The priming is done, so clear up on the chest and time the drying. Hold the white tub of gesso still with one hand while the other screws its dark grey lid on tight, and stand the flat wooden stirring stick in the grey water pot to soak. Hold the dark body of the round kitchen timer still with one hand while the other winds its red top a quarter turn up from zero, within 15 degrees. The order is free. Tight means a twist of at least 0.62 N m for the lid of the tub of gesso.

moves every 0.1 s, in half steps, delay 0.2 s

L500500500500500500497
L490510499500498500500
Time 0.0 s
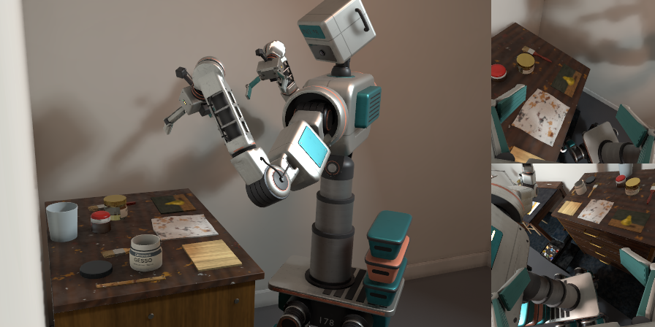C516 R526582786483560422412526539144e573609874 L460587659473564572581475553144e519616591

L476524501498494502491
L456546501496490502500
L438562502494486504493
L426576503492482503500
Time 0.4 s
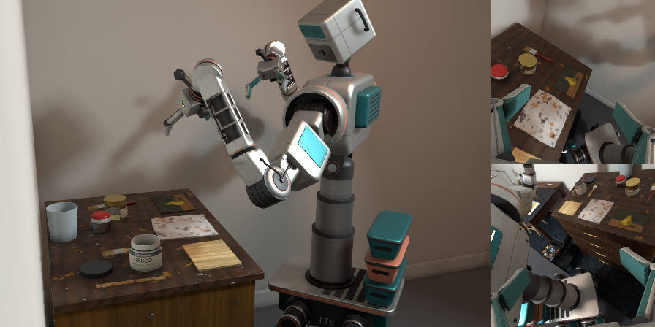C516 R526582786483560422412526539144e573609874 L457591659470565570580476556135e519618591

L418582503492480505494
L416586503492480505500
L414588503492480505494
L412588503492478505500e495532520
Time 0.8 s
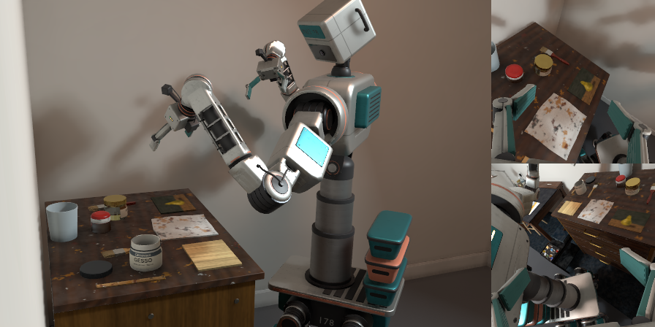C516 R526582786483560422412526539144e573609874 L443605659462567563574481565122e520622593

L412588503492478505493e491532523
L412588503492478505500e488532525
L412586501492478507494
L414588501492478507500
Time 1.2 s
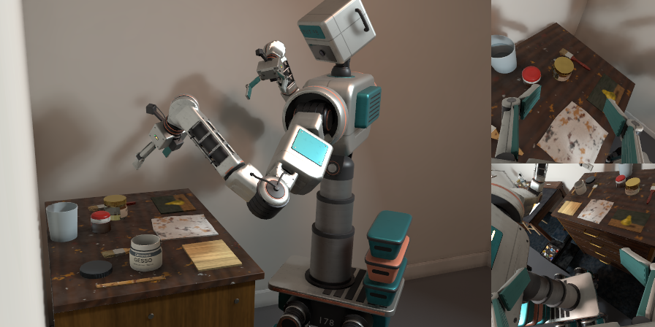C516 R526582786483561422412526539144e573609874 L429619660454569556567485573108e519626595

L414588501492478507494
L414588503492478505500
L412588503492478505493e473534542
L414584503492478505500e471530544
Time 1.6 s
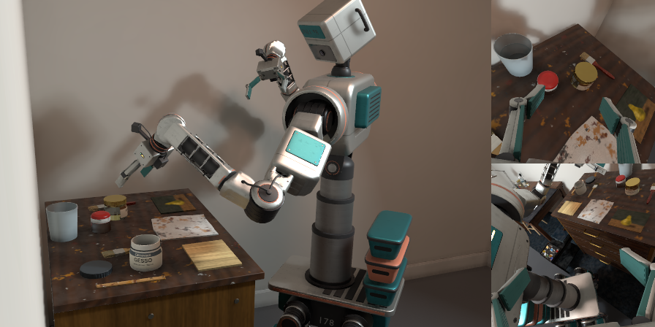C516 R526582786483561422412526539144e573609874 L412636660445571544556492582096e515631601

L418582503492480505500e474518534
L428570502492482505500e477504523
L440560500494486506500e479498515
L460538500496490506500e485496509
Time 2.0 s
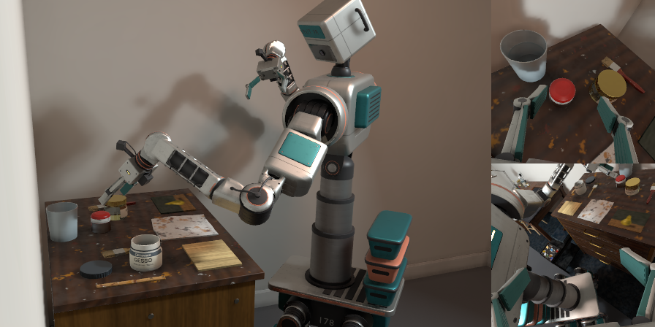C516 R526582786483561422412526539144e573609874 L398651660439571534546497589089e510634607

L478520501498494504497e494498504
hold
hold
hold
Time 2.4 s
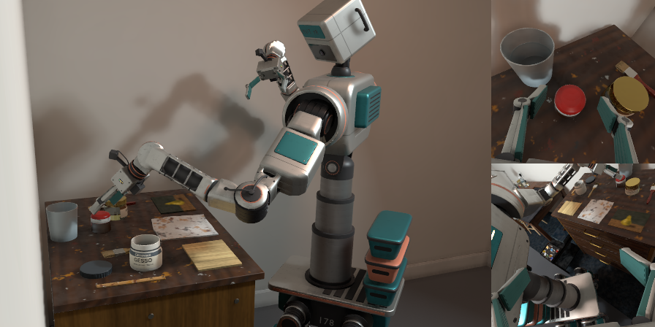C516 R526582786483560422412526539144e573609874 L392656660436571530542500591086e508634608

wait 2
L496510502
L492522503
L486534505
R498502498 L486536505
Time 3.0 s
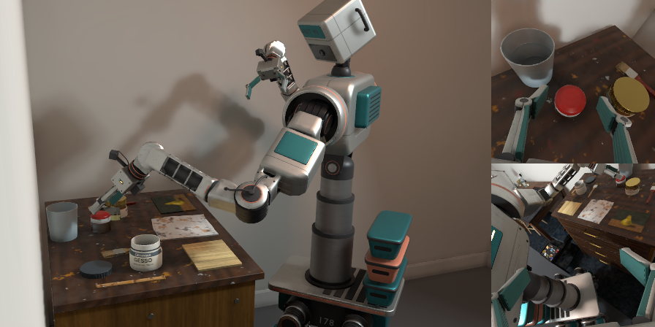C516 R526582786483560422412526539144e573609874 L392656660436571530542500591086e508634608

R486512493498502502500 L488532503
R473526484498504506493 L492526503500500500460
R456542473495508510500 L496518502500500500460
R442554466493510512488 L498506502500500500460
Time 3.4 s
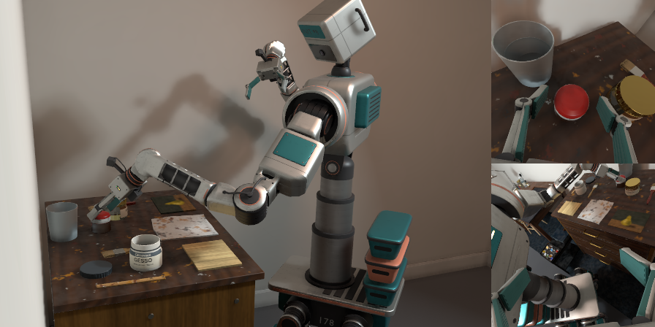C516 R525582786483560422412526539144e573609873 L390662661436571530542500591086e508636611

R432562460491510513500 L500484500500500500460
R426566457491510513495 L500462500500500500460
R426566459491512513500 L500440500500500500490
R432562462491512513500e500568460 L500428500500500500490e483472489
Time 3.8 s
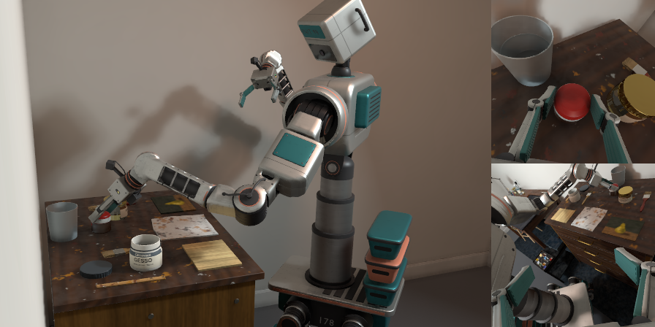C516 R516591780476556421412522543132e573618870 L389664662436571530542500591061e507637612

R444554468493510512500 L500430500500500500490
R454542473495508510500 L500440500
R471526484498506508500 L500462500
R486512493498504504500
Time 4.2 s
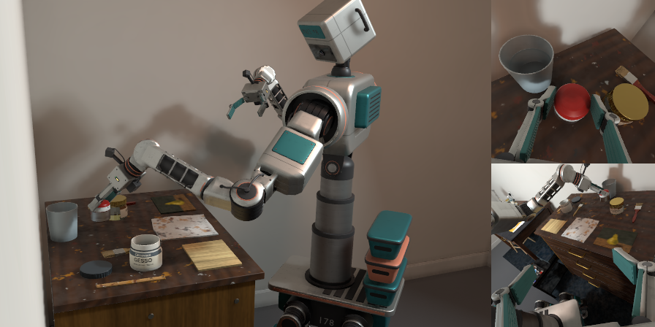C516 R504603773467550420413518547127e572629863 L389653662436571530542500591060e505632610

L500494500
hold
R500500500
hold
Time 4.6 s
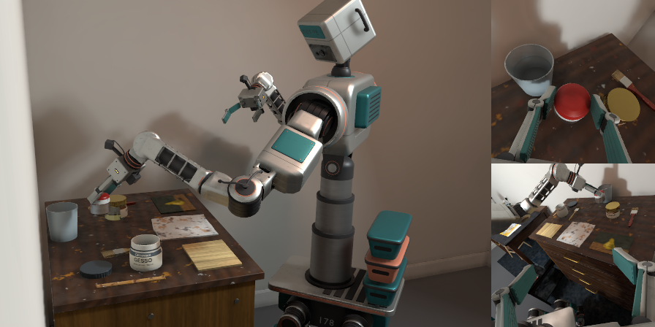C516 R500606771464548420414516549127e573632861 L389648662436571530542500591060e503630609

hold
L511488515500494500500e500490492
R498502498500500500496 L524474534500488500500e497476486
R485514491498502504500 L539458556500482502500e489454477
R467532482496506508490 L550450571500478500500e479436477
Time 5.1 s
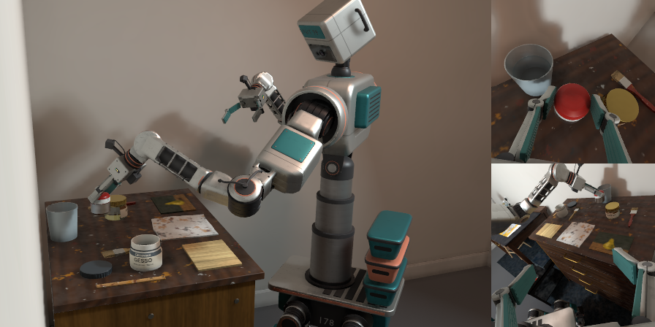C516 R500606771464548420414516549127e573632861 L390647663436571529541500591060e503629609

R444552468493508512500 L557448582500474500500e467430488
R430564460493512514495 L561452584502474498500e456430503
R436560462493510512500 L552466571502478500500e458428505
R450548471493510510500 L541480557502484500500e464424502
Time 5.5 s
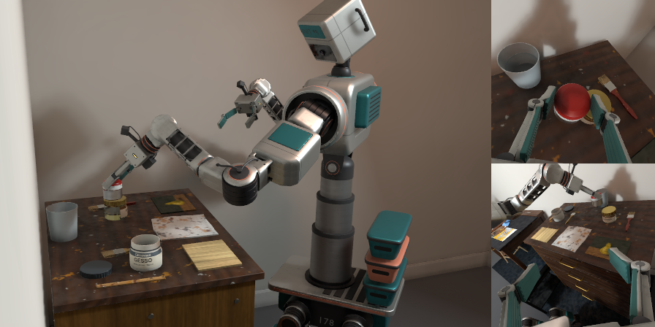C516 R493612767459544420415514551113e573637858 L399639676432571519527501596060e500620606

R459536477496508508500 L531488544502488500500e468420502
R463534480496508508500 L530492538502488498500e470418504
R463532480496506508494 L528494536500488498500e469418510
R465534480496506508500 L528496538500488498500e469422516
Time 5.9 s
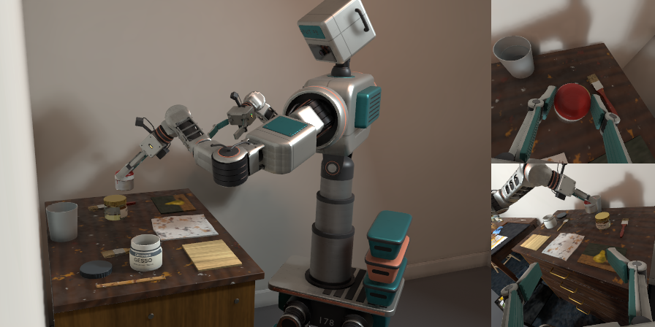C516 R484621761452538421417510555111e573646849 L406635687430570511515500599060e492604607

R465532480496506508500 L530496540500490500500e468422524
R465534480496506508500 L530498540500490500500e468424530
R463534480496506508500 L530498540500490500500e468424536
R461538478496508508494 L531500542500488498500e463430546
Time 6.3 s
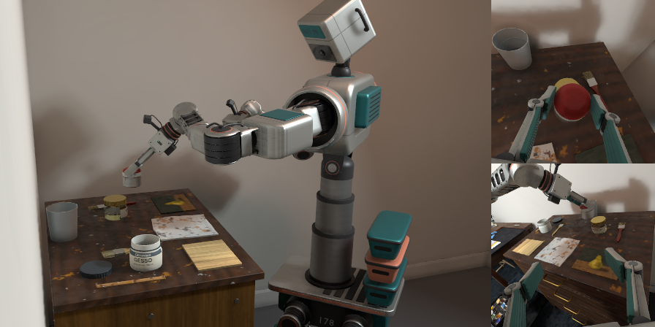C516 R478626758448534421418509557105e574650844 L411634693429570507509500600060e487593609

R446550471495510510500 L542506559500482498500e456420571
R432564460493512514495 L553512575500476498500e443416609
R417576455491514515500 L561524586498472500500e439418637
R413582453489514517494 L565534590498470500500e444436653
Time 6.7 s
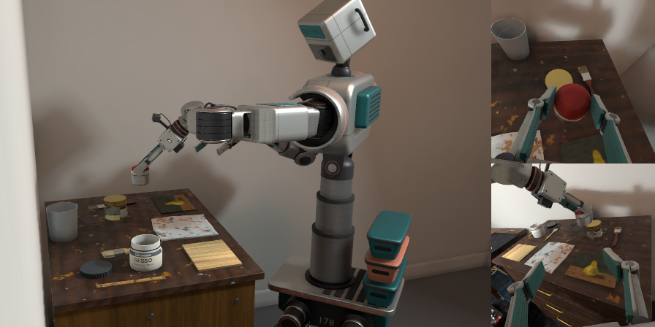C516 R470634753443529423421506561096e574654837 L417635702429571501500499600060e481580617

R413584451489514517500 L565546586498472500500e454458657
R417580451491514515500 L559550582500474500500e468464656
R426568457493514514500 L550546571500476500500e481468641
R442556466493512512500 L543538557500480500500e493474620
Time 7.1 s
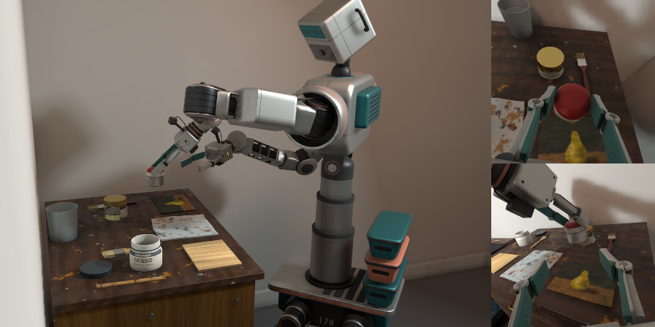C516 R453650743435516426425502566088e573661818 L429643719430571486481500598060e469567649

R463536480 L528524536e498488572
R483516491498506504497 Le500494532
hold
hold
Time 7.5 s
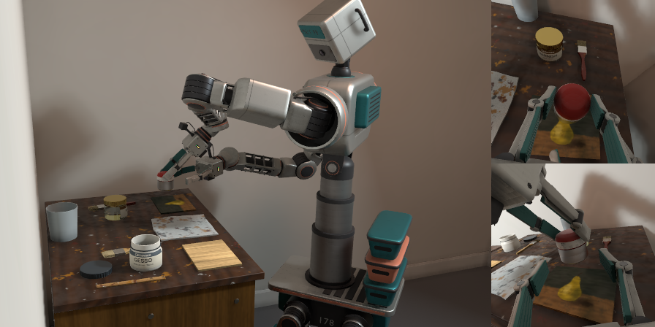C516 R445657738430510429429500570087e571662809 L434648727432570480472500596060e468564665

hold
hold
hold
hold
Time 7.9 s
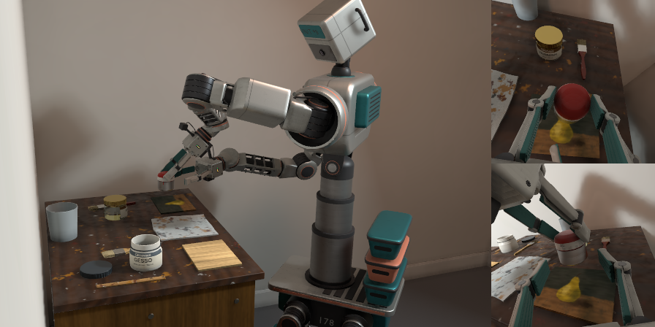C516 R445657738430510430429500571085e571662809 L435648727432571480472500596060e468564665

Re493494522
Re485484547
R500498500e478474565
Re476468567
R500498498500498500500e474464565
Re472460560
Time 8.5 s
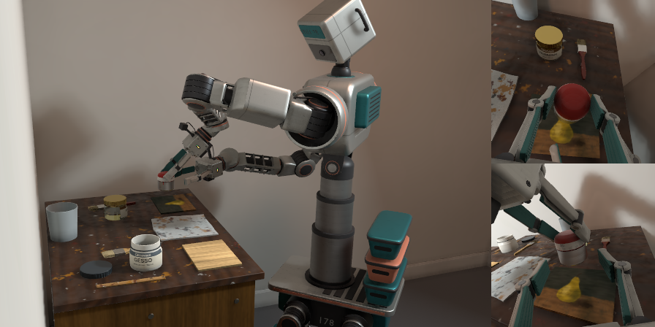C516 R445657738430511430429500571085e569660815 L435648727432571480473500596060e468564665

R500500498e471458554
R493502492e472466530
R483504481
R472506472
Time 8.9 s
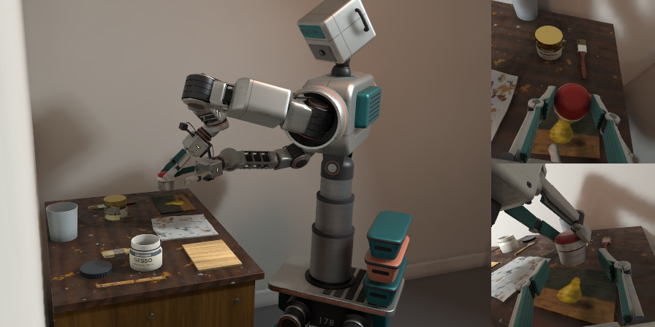C516 R445657738430511430429500571085e565653826 L435648727432571480473500596060e468564665

R464504464
R462506464
R464506464
R472506472
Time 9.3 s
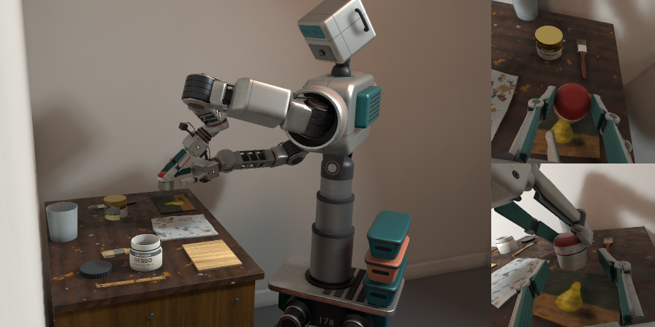C516 R440658733430510429429500570085e558650820 L435648727432571480472500596060e468564665

R477504479
hold
hold
R498500500
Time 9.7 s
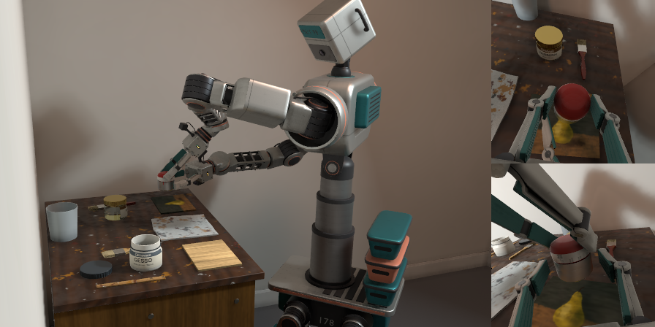C516 R435659728430510429429500570085e555649814 L435648727432571480472500596060e468564665

R500500500500500500460
R500500500500500500460
R500500500500500500460
hold
hold
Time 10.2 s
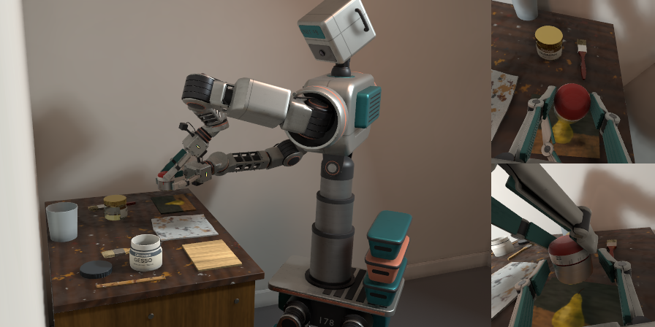C516 R435659728430511429429500570085e555649814 L435648727432571480473500596060e468564665

R500500500500500500460
R500500500500500500490
R500500500500500500490
R500500500500500500490
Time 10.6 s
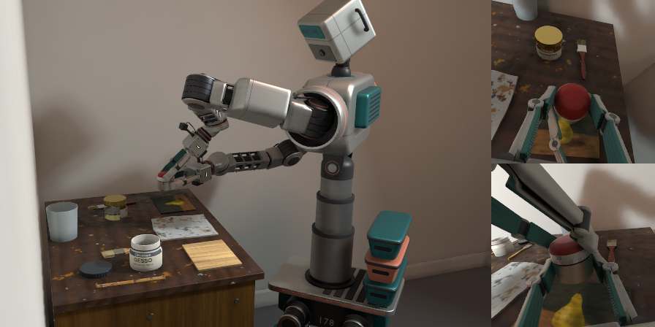C516 R435659728430511429429500570060e555649814 L434648727432571481473500596060e468564665

L502500500500508500500
L500498500500516500500
L500498498500528500500
L500498498500538500500
L500500498500542500500
L500500498500544500500
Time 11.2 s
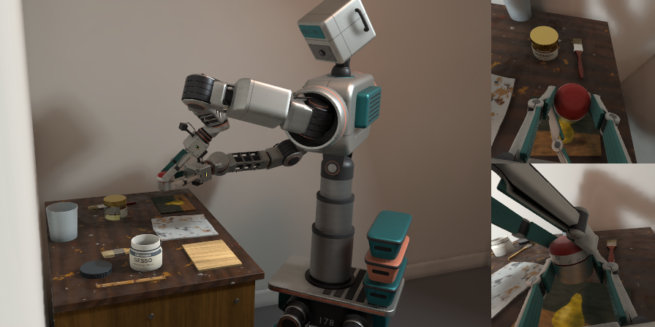C516 R435659728430511429429500570060e555649814 L434648727430571486481500598060e468564661

L500498498500544500500e515504425
L500498498500544500500
L502498498500544500500e521500423
L500498498500544500500
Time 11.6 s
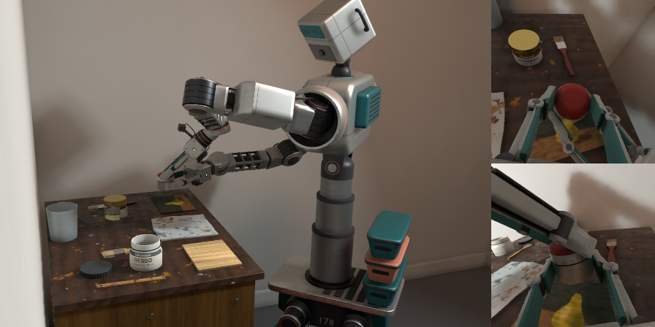C516 R435659728430511429429500570060e555649814 L434648727429571505507500600060e470565648

L500498498500544498500
L502500498500544498500
L500500498500544500500
L502498500500544500500e531530428
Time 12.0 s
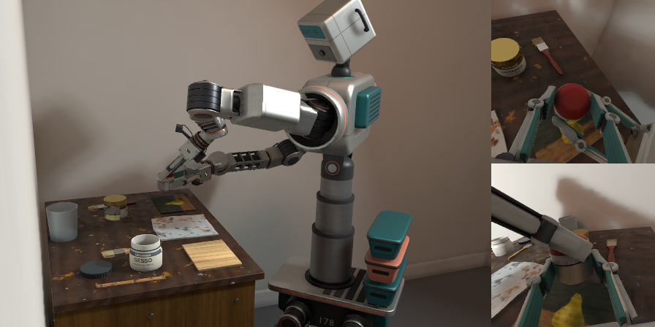C516 R435659728430511429429500570060e555648814 L434648726434571526537500593060e475567630

L500498498500544500500e532536432
L500498498500544500500
L500500498500544500500e532524444
L500500500500544500500
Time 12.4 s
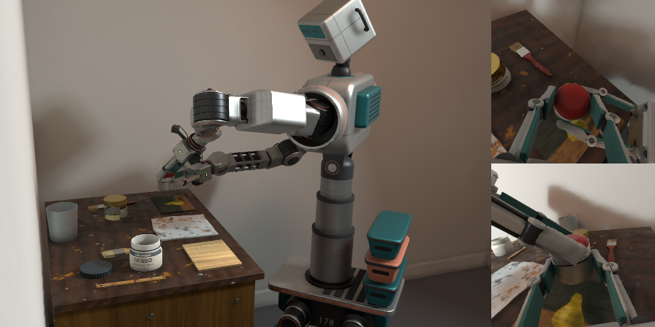C516 R435659728430511429429500570060e555648814 L434648726443571541558500581060e480571621

L500500500500544498500e522516465
L500498498500544498500
L500498498502544498500e513512481
L502500498502544500500
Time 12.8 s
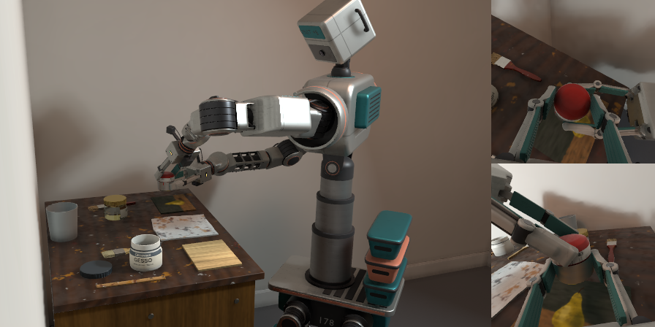C516 R435659728430511429429500570060e555649814 L434648726456571555578501562060e484575613

L500500500500544500500
L500500500500542500500
L500500500500538498500
L502500500500532500500
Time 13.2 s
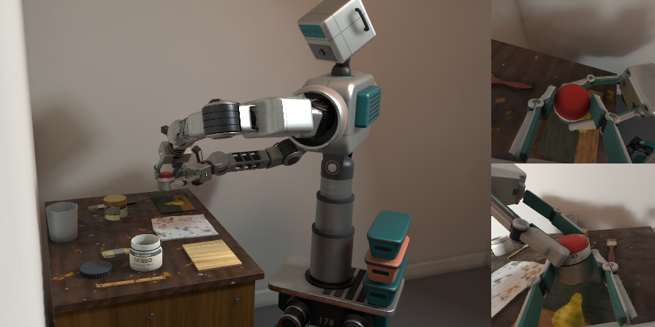C516 R435659728430512429429500570060e555648814 L434648726473571565592500538060e486576610

L502498500502520500500
hold
hold
hold
